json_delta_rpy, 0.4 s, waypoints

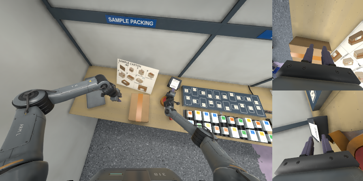R 587 -376 898, 80 -43 -42, -37 20 -91, 29. L 461 143 1008, -2 -20 -98, 100 -10 0, 30. Base. Head 0 67. Camera 218 0 1765, 39 0 -92, 0 -100 0

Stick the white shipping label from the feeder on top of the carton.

{"right": {"position": {"x": 38.7, "y": -21.0, "z": -16.5}}, "left": {"position": {"x": 0.4, "y": 0.2, "z": 0.1}}, "base": {"forward": -0.1, "left": 0.0, "turn_left": 0.0}}
